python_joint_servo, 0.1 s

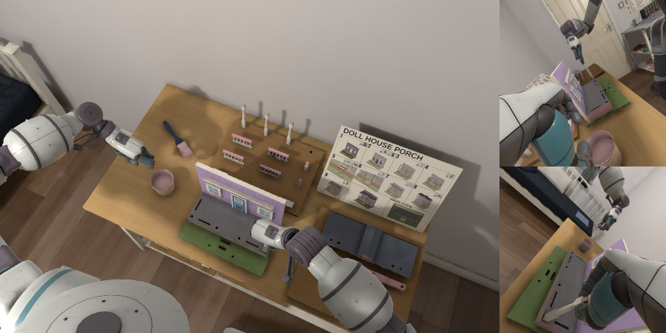R joints 42 65 -48 137 66 -55 -19, 443 -140 204, 21 0 -98, 22 97 5, 0, tips 22 44 152, 24 73 154, 9 56 78. L joints 73 71 -81 92 136 -66 -92, 564 361 174, -1 -26 -97, 5 96 -26, 19, tips 24 -30 133, 26 -86 135, 9 -54 93. Torso joints 554. Base. Camera 79 -208 1441, 42 15 -89, 32 -95 0
right.servo_j([0.736, 1.126, -0.846, 2.390, 1.155, -0.968, -0.329])
right.gripper.move(0.000)
right.move_thumb(0.022, 0.044, 0.152)
right.move_index(0.024, 0.073, 0.154)
right.move_middle(0.009, 0.056, 0.078)
left.servo_j([1.278, 1.238, -1.410, 1.607, 2.365, -1.145, -1.601])
left.gripper.move(0.019)
left.move_thumb(0.024, -0.030, 0.133)
left.move_index(0.026, -0.086, 0.135)
left.move_middle(0.009, -0.054, 0.093)
torso.move(0.554)
base.move(0.000, 0.000, 0.000)

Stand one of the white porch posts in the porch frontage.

right.servo_j([0.731, 1.125, -0.849, 2.387, 1.148, -0.964, -0.332])
right.move_thumb(0.023, 0.052, 0.150)
right.move_index(0.026, 0.065, 0.152)
right.move_middle(0.009, 0.055, 0.079)
left.gripper.move(0.020)
left.move_index(0.025, -0.086, 0.135)
